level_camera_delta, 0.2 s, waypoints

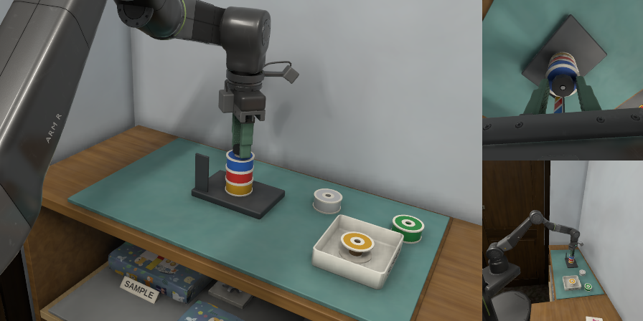R 21 410 897, 0 100 0, 30 0 -95, 39. Base. Camera 1311, 2 44 90, 100 -5 0

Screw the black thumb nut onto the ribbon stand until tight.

R500500500500459500500 B500500500
